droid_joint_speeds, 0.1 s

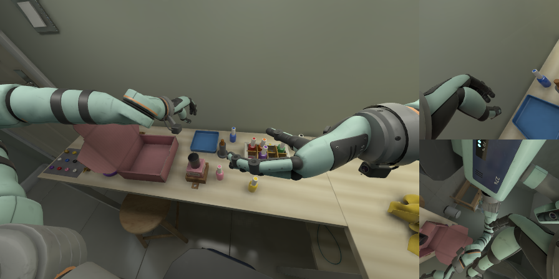R joints 110 77 -77 135 -6 27 30, 342 19 300, 37 85 -39, -88 45 16, 81, tips 13 -10 103, 18 89 104, 3 90 105. L joints 103 94 -91 135 54 -58 98, 531 240 160, 34 -6 -94, -93 14 -34, 20, tips 13 -23 105, 18 -56 106, 3 -55 105. Torso joints 162. Base. Head 19 36. Camera 196 30 472, 60 27 -75, 32 -94 -8

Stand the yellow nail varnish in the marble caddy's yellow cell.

[0.68, -0.24, -1.14, -0.01, 1.25, -0.82, 1.01, 0.00, 0.000, 0.000, 0.000, 0.000, 0.000, 0.000, 0.000, 0.000, 0.000, 0.02, 0.01, 0.00, 0.01, 0.02, -0.01, -0.01, 0.75, 0.000, 0.000, 0.000, 0.000, 0.000, 0.000, 0.000, 0.000, 0.000, -0.004, 0.000, 0.000, 0.00, 0.00, 0.00]
